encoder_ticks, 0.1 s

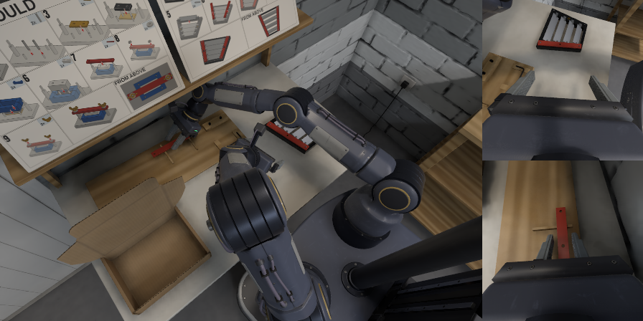R joints -9 85 0 30 26 58 -87, 698 77 854, 10 68 -72, 99 -14 0, 36. L joints -30 34 -9 116 61 29 65, 399 -73 978, 9 -70 -71, -99 -12 0, 110. Torso joints 528. Base. Camera 146 322 1755, 32 -36 -88, -70 -71 4
1947,3016,2050,2385,2344,2707,1061,36,1712,2429,1948,3372,2744,2381,2783,110,528,0,0,2048

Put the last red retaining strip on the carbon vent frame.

1948,3026,2050,2362,2343,2727,1065,0,1712,2429,1948,3372,2744,2381,2783,110,528,0,0,2048
